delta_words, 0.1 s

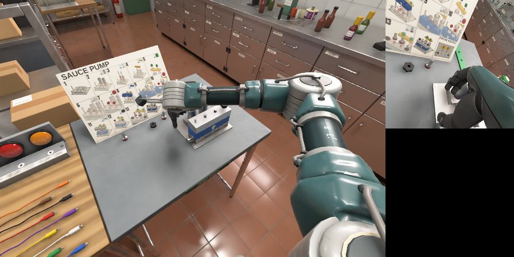R -69 500 483, -1 100 -1, -4 1 100, 44, tips 15 17 124, 24 76 125, 6 76 126, -10 40 66, -22 39 59. Base. Head -23 49. Camera 1471, 0 75 66, 100 0 0

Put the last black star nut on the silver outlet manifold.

R left 26 down 15 away 13 ccw 10 tipleft 1t500500500i499500500m500500500r500500500l500500500 E500500
